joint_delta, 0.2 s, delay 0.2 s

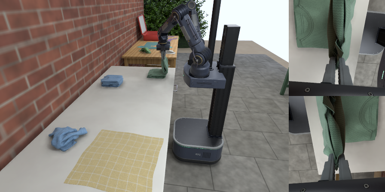R joints -4 15 12 118 -26 57 -58, 364 -168 991, -2 0 -100, 100 0 -2, 7. L joints -32 37 14 101 -25 61 -31, 362 -41 991, -3 0 -100, -100 0 3, 6. Torso joints 530. Base. Camera 232 1602 1457, 17 -87 -46, -98 -17 -3

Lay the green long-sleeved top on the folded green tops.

R503524496495497497501498 L507515498501501491496495 B500500500
